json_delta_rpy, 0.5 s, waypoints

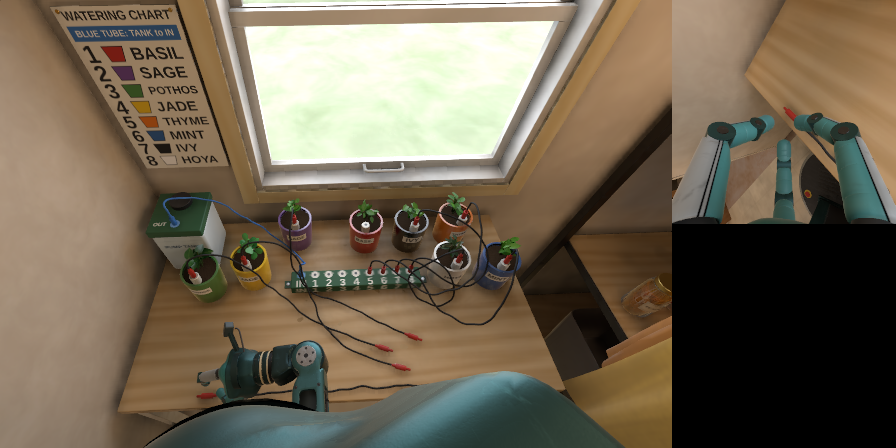R 387 38 102, 45 51 -73, -36 -64 -67, 28, tips 0 -22 153, 20 11 152, -20 11 152. Base. Head -40 52. Camera 88 -49 874, 47 -40 -78, -65 -76 0

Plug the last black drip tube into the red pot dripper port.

{"arm": {"position": {"x": -3.9, "y": 9.3, "z": -56.9}, "rotation": {"roll": 4.4, "pitch": 4.0, "yaw": -3.1}, "thumb": {"thumb_x": 0.0, "thumb_y": 0.3, "thumb_z": 0.2}, "index": {"index_x": 0.2, "index_y": 0.1, "index_z": 0.2}, "middle": {"middle_x": 0.4, "middle_y": 0.1, "middle_z": -0.1}}, "head": {"pan": 0.1, "tilt": 0.0}}
